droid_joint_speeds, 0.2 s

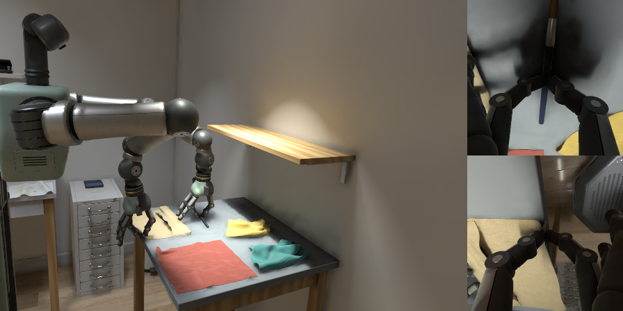R joints 99 21 -120 136 -69 -21 21, 351 -104 24, 17 0 -99, -99 0 -17, 0, tips 0 -10 146, 23 78 145, 0 7 148, -23 78 145. L joints 92 -1 -114 60 -71 14 -28, 601 2 20, -1 1 -100, 100 -1 -1, 0, tips 0 10 144, 23 -86 141, 0 -6 145, -23 -91 138. Torso joints 700. Base. Camera 162 -1187 560, 42 88 -22, 91 -42 7

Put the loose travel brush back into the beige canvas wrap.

[0.00, 0.00, 0.00, 0.00, 0.00, 0.00, 0.00, 1.00, 0.000, 0.000, 0.000, 0.000, 0.000, 0.000, 0.000, 0.000, 0.000, 0.000, 0.000, 0.000, 0.00, 0.00, 0.00, 0.00, 0.00, 0.00, 0.00, 1.00, 0.000, 0.009, 0.003, 0.000, -0.017, -0.009, 0.000, -0.005, 0.000, 0.000, -0.006, -0.004, 0.000, 0.000, 0.000, 0.00]
